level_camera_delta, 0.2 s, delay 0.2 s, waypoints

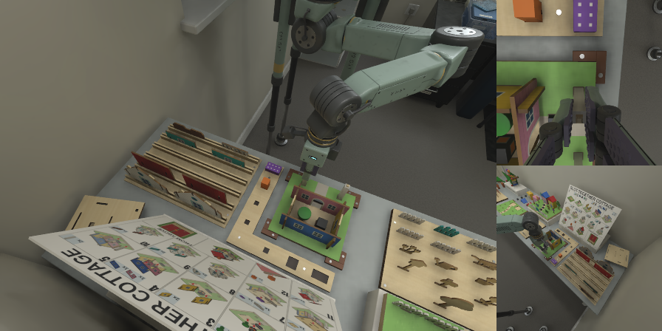R 156 552 346, 0 100 1, 43 -1 90, 11. Base. Camera 621, 0 83 55, 100 1 0

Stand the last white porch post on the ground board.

R500503500500500501513 B500500500
